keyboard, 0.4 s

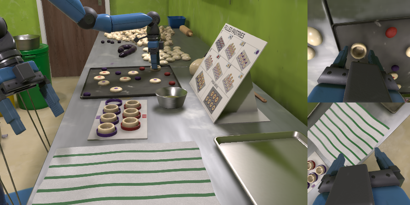R -253 285 635, 48 82 -30, -53 0 -85, 94. L 4 419 1581, 6 100 -1, -18 0 -98, 63. Base. Camera 456, -1 37 93, 100 1 0

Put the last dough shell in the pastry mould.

L> f7
